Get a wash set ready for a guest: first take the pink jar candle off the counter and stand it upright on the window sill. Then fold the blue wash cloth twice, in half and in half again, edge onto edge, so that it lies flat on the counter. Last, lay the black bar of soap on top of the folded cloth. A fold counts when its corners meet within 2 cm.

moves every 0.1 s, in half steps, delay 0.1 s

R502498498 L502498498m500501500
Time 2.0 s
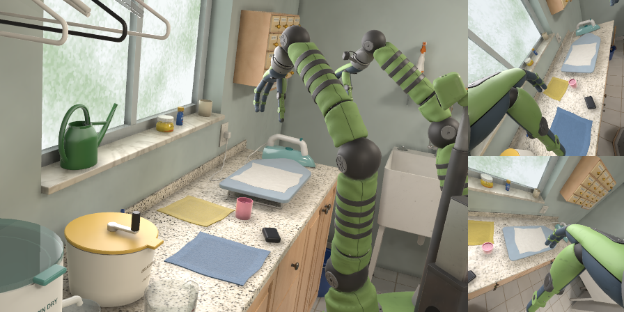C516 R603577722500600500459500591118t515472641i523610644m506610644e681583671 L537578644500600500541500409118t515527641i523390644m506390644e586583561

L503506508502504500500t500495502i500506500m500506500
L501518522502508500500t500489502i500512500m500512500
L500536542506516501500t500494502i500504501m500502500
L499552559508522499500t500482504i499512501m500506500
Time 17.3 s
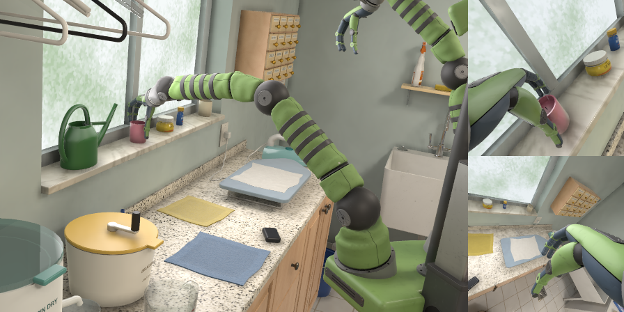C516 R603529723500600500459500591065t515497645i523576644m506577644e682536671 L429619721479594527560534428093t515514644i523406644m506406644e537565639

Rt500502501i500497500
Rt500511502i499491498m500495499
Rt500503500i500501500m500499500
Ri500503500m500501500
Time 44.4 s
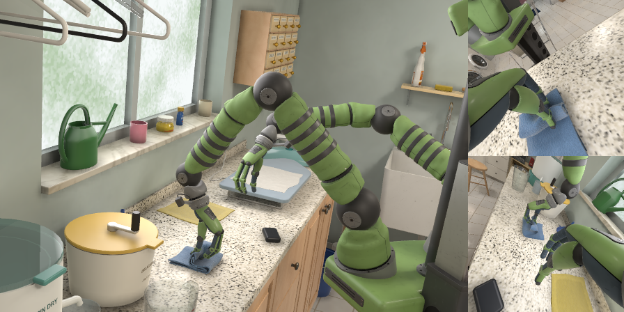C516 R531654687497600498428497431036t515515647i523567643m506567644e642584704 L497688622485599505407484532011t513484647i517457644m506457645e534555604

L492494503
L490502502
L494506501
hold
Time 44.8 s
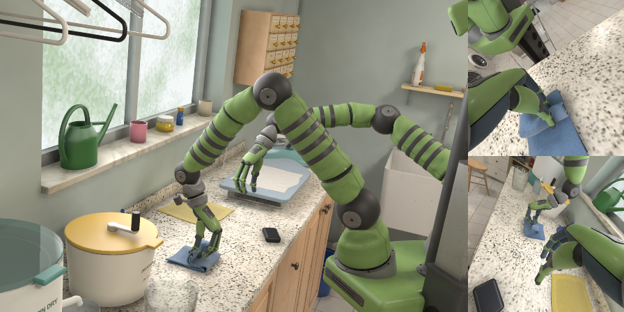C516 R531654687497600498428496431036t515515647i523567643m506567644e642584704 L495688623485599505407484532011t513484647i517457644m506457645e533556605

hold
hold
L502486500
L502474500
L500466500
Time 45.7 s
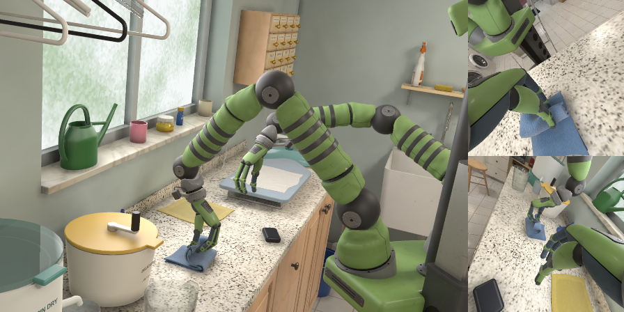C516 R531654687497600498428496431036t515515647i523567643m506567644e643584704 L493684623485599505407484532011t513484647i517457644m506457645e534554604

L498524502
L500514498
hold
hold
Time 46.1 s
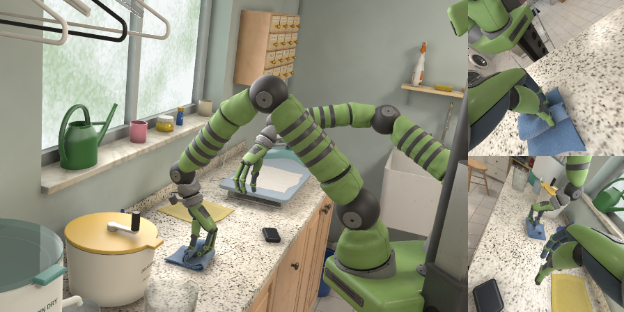C516 R531654687497600498428497431036t515515647i523567643m506567644e643584704 L492688624485599505407484532011t513484647i517457644m506457645e531557605

hold
hold
hold
L504500499
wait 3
L512488500
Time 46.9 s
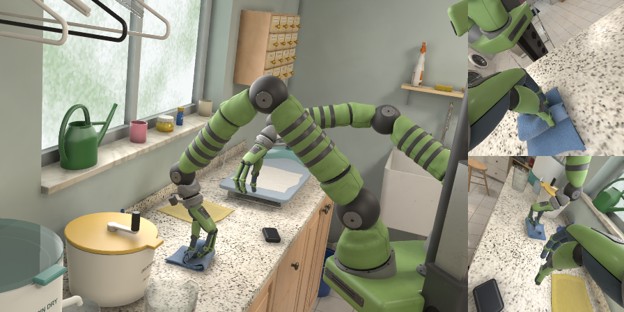C516 R531654687497600498428497431036t515515647i523567643m506567644e643584704 L492689624485599505407484532011t513484647i517457644m506458645e531557605

L523476497
L537462495
L550454493
L562454491
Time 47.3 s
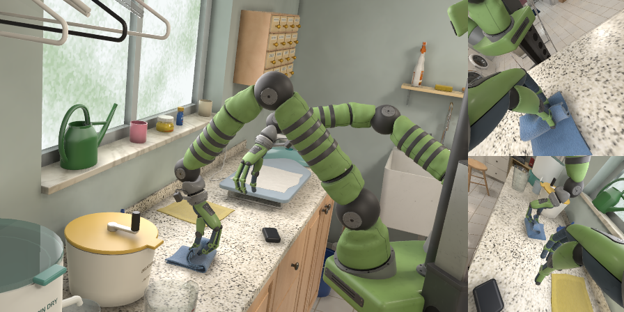C516 R531654687497600498428497431036t515515647i523567643m506567644e643584704 L496684623485599505407484532011t513484647i517457644m506457645e534554603

L570460488
L573474485
L573486485
L567498486
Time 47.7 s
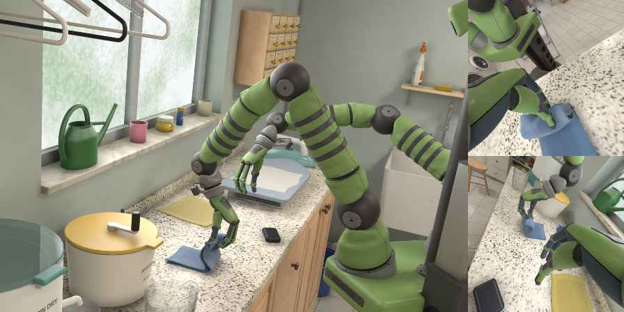C516 R531654687497600498428497431036t515515647i523567643m506567644e642584704 L510678620485599505407484532011t513484647i517457644m506457645e545545597

L559504486
L544506488
L529504492
L517500496
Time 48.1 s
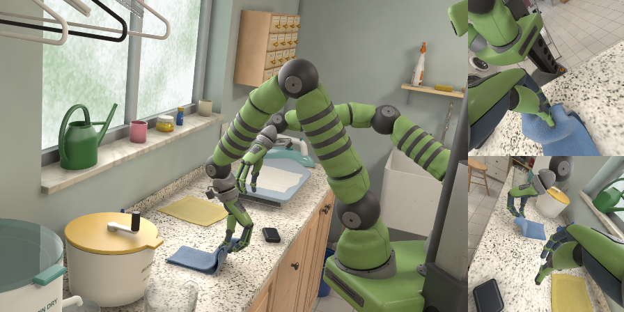C516 R531654687497600498428497431036t515515647i523567643m506567644e642584704 L518679619485599505407484532011t513484647i517457644m506457645e548544595

hold
hold
L502498498
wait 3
L491494505
L478488511
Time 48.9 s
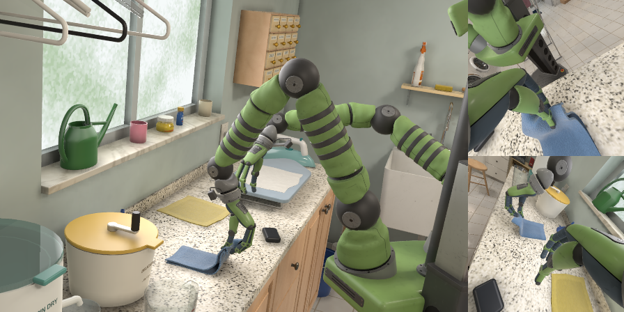C516 R531654687497600498428497431036t515515647i523567643m506567644e642584704 L519679618485599505407484532011t513484647i517457644m506457645e548543594

L459484518
L446486522
L436498523
L434514521
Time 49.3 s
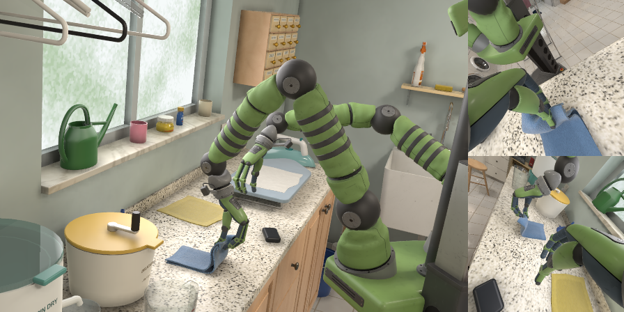C516 R531654687497600498428496431036t515515647i523567643m506567644e642584704 L513677621485599505407484533011t513484647i517457644m506457645e546545596

L437528515
L442538510
L451540503
L458538496
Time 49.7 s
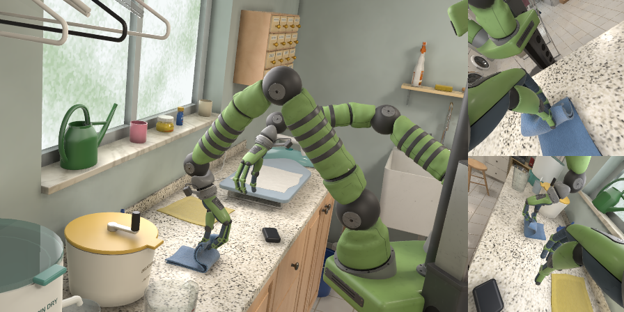C516 R531654687497600498428496431036t515515647i523567643m506567644e643584704 L501682625486599505407485533011t513484647i517457644m506457645e538551602

L470528496
L481520495
L490510497
hold
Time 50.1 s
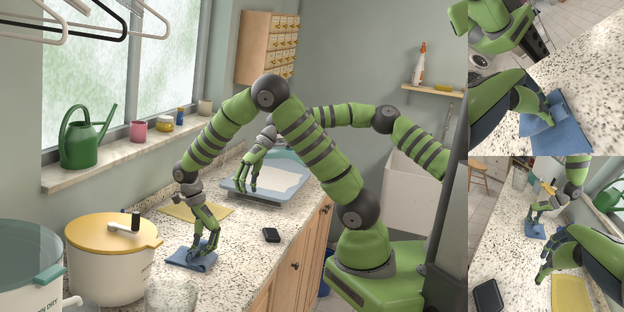C516 R531654687497600498428496431036t515515647i523567643m506567644e643584704 L494688625485599505407485533011t513484647i517457644m506457645e532557604

L500500498
hold
hold
L493498503t503476500i502513493m499507495
L483498506t502485500i504502497m500495499
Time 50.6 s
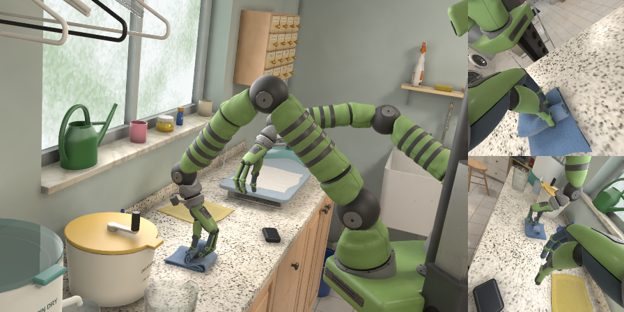C516 R531654687497600498428497431036t515515647i523567643m506567644e643584704 L493689624485599505407484532012t513484647i519457644m506457645e531557605

L466498511t502495500i503486500m500487500
L454496513t501499499i502481499m500482499
L451484515i501483499m500485498
L458470514i501488500m500490499
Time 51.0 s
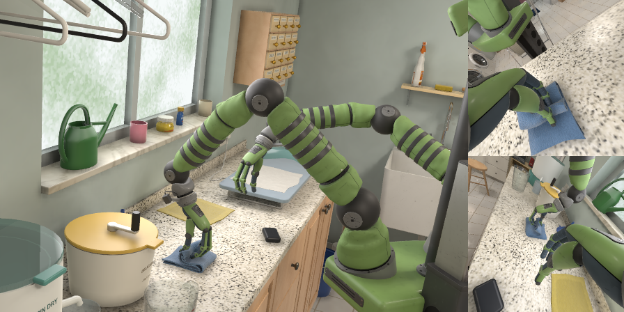C516 R531654687497600498428497431036t515515647i523567643m506567644e643584704 L485688627485599505407484532028t515481647i523438643m506438644e528561606

L470454510i500497500m500498500
L481446507i500502501
L489450504m500502500
L493462503i500502500
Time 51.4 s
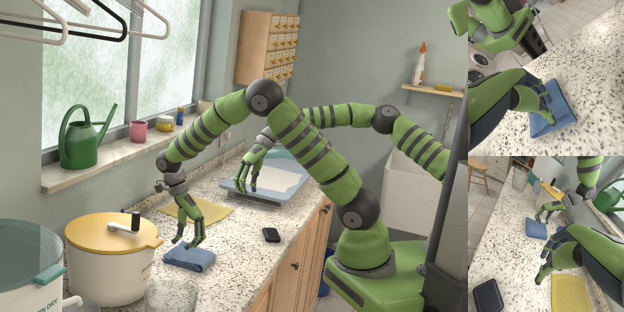C516 R531654687497600498428496431036t515515647i523567643m506567644e643584704 L480681628485599505407484532030t515480647i523435644m506436643e529560606

L498476502
L500486500
hold
hold
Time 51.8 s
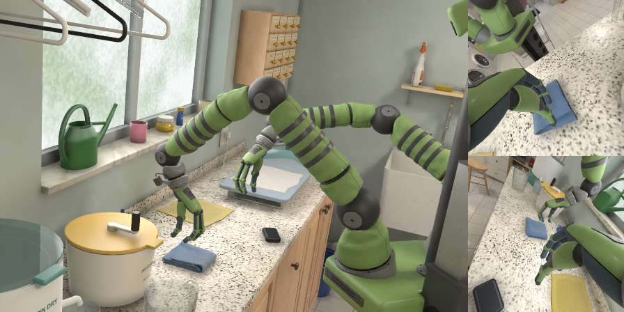C516 R531654687497600498428497431036t515515647i523567643m506567644e643584704 L479677629485599505407484532029t515480647i523436644m506436643e530558606

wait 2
L499504496497500493500t500507500i500495500m500495500e480520497
L495512493494498485500t500512499i500489500m500489500e464538499
L489522492492498475500t500514499i500488500m500487500e445562502
L487526492491498468500i500492500e438578509
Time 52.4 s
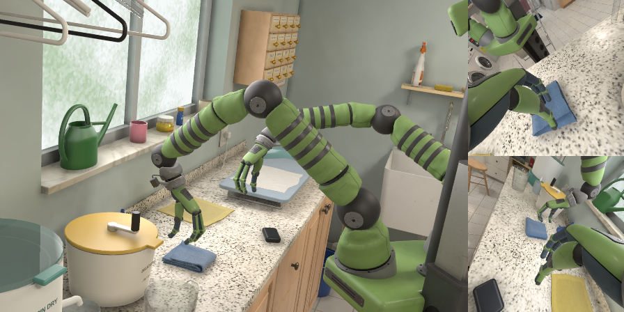C516 R531654687497600498428496431036t515515647i523567643m506567644e643584704 L479678628491600502406491532046t515489646i523428644m506428643e528561605

L487528492491500468500e440584509
L489524492492500473500e448580509
L493518495495500481500
L495512495496500489500
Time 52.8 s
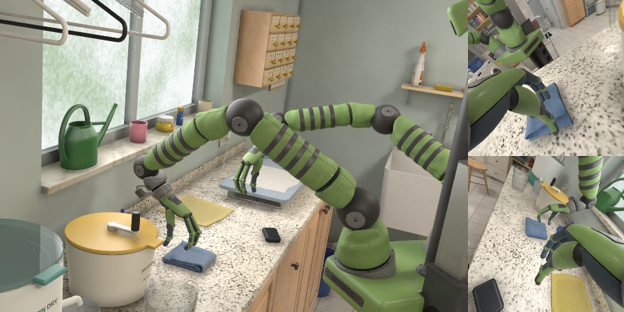C516 R531654687497600498428497431036t515515647i523567643m506567644e643584704 L477683627510599496406511532059t515496646i523423644m506422643e518575607

L499508496499500496500
hold
hold
L502498500500500500500
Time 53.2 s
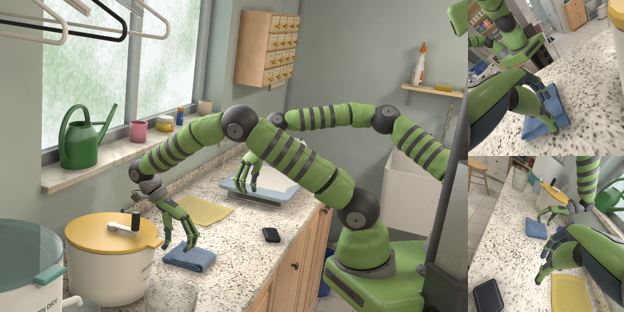C516 R531654687497600498428496431036t515515647i523567643m506567644e643584704 L477685626514599495406515532059t515496646i523423644m506422643e515580607

hold
hold
hold
L502504498e495508493
L502512498500500502500e492512489
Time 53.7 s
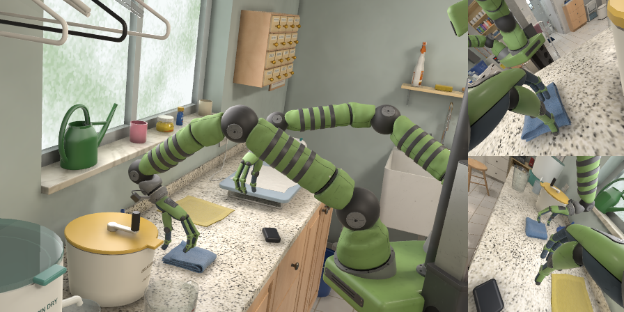C516 R531654687497600498428497431036t515515647i523567643m506567644e643584704 L476685626514599495406515532059t515496646i523423644m506422643e515580607

L502522498501498504500e490514486
L502524498e492514489
L504520501501500504500e493512493
L502514498
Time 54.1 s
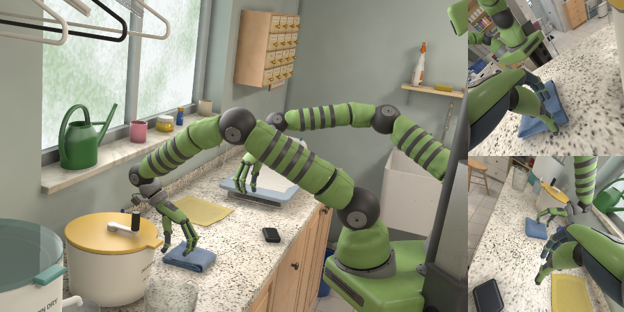C516 R531654687497600498428497431036t515515647i523567643m506567644e643584704 L476689626512599496406513531059t515496646i523423644m506422643e513582605

L504506501
hold
hold
hold
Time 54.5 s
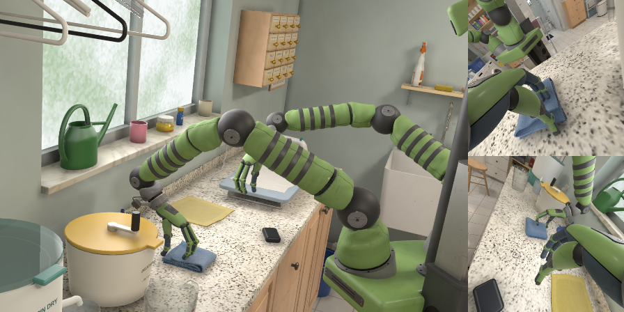C516 R531654687497600498428497431036t515515647i523567643m506567644e643584704 L476691626511599496406512531059t515496646i523423644m506422643e513582605

hold
L502500500
hold
L502502500
L502502498
L502502498
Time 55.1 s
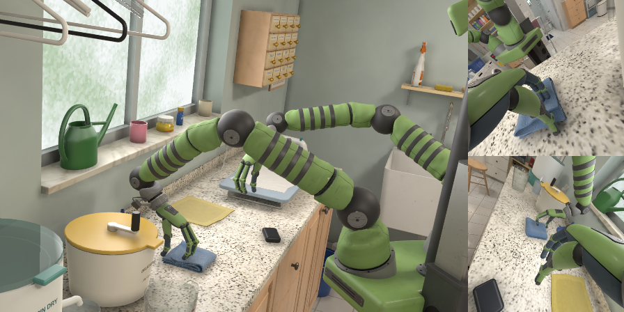C516 R531654687497600498428496431036t515515647i523567643m506567644e643584704 L476692626511599496406512531059t515496646i523423644m506422643e513583605

L502502498
hold
L502502500m500501501
L502502500i500499500
